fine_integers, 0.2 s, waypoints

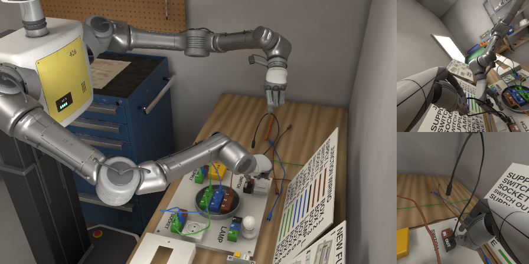R 702 130 86, -21 29 -93, 70 72 7, 4, tips 16 35 135, 17 62 137, 7 47 74, -11 45 66. L 728 214 294, 8 -34 -94, -21 92 -35, 0, tips 19 -46 123, 19 -58 124, 7 -49 67, -11 -47 60. Base. Camera 912 -895 966, -30 77 -56, 94 35 -3
70176,12981,8585,-10455,-26200,-2784,391,1588,3462,13471,1720,6215,13658,724,4730,7402,-1064,4457,6595,72787,21445,29365,-3395,30331,-5393,0,1881,-4615,12343,1943,-5773,12414,730,-4865,6745,-1068,-4695,6019,0,0,0

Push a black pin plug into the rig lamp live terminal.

70654,10988,12784,-10974,-25931,-2652,1369,1485,2795,13422,1615,7086,13557,724,4730,7592,-1064,4347,7012,72352,19366,29439,-3392,30326,-5379,33,2075,-6258,11504,2240,-4292,11541,728,-4817,6784,-1066,-4629,6050,1,-1,1
